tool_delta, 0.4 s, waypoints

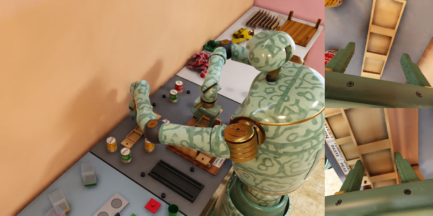R 211 1008 947, 0 100 1, -81 -1 59, 56. L -86 1078 1014, 0 100 0, -82 0 57, 85. Base. Camera 1142, 1 70 72, 100 -2 0

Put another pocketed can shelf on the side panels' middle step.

R503498520500500500490 L499500500 B500500500
